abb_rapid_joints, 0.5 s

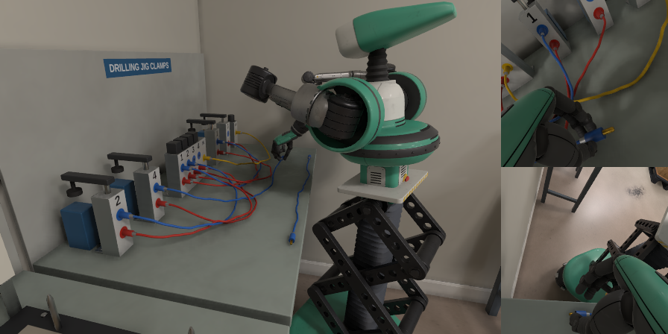R joints 126 61 -115 106 -66 107 40, 411 -303 1007, 25 -5 -97, -97 -7 -25, 25, tips 15 27 124, 23 66 125, 6 67 125, -10 40 66, -21 39 59. L joints 112 4 -115 107 -113 87 -40, 429 -54 897, 7 -7 -99, -85 -53 -2, 8, tips 15 -34 124, 24 -58 126, 7 -57 125, -10 -41 56, -22 -41 51. Torso joints 246. Base. Camera -299 934 1310, 64 -69 -35, -73 -68 0
T_ROB_R: MoveAbsJ [125.7,61.4,-115.1,105.6,-65.7,106.6,39.9], vmax, fine, tool0;
T_ROB_R: g_MoveTo 24.7;
T_ROB_R: Set_thumb [14.8,27.1,124.4];
T_ROB_R: Set_index [23.5,66.3,125.0];
T_ROB_R: Set_middle [6.4,67.1,124.9];
T_ROB_R: Set_ring [-10.0,40.2,66.1];
T_ROB_R: Set_little [-21.1,39.1,59.3];
T_ROB_L: MoveAbsJ [112.3,4.0,-114.5,107.5,-113.2,87.4,-40.0], vmax, fine, tool0;
T_ROB_L: g_MoveTo 8.3;
T_ROB_L: Set_thumb [14.8,-34.3,124.2];
T_ROB_L: Set_index [24.3,-57.8,126.1];
T_ROB_L: Set_middle [7.4,-57.5,125.2];
T_ROB_L: Set_ring [-9.9,-41.4,56.3];
T_ROB_L: Set_little [-21.6,-41.0,51.2];
Set_torso [245.7];
Set_base [0.0,0.0,0.0];

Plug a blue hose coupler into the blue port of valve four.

T_ROB_R: Set_thumb [14.9,26.6,124.5];
T_ROB_R: Set_index [23.3,66.7,125.3];
T_ROB_R: Set_middle [6.4,67.1,125.0];
T_ROB_R: Set_ring [-10.1,40.2,66.0];
T_ROB_R: Set_little [-21.6,39.1,59.5];
T_ROB_L: MoveAbsJ [114.9,13.4,-111.5,106.9,-107.8,90.9,-33.4], vmax, fine, tool0;
T_ROB_L: g_MoveTo 0.0;
T_ROB_L: Set_thumb [18.6,-63.2,112.1];
T_ROB_L: Set_index [20.3,-40.8,119.1];
T_ROB_L: Set_middle [5.7,-44.3,118.8];
T_ROB_L: Set_ring [-9.9,-43.4,55.3];
T_ROB_L: Set_little [-21.6,-42.0,51.2];
Set_base [-0.1,0.0,0.0];
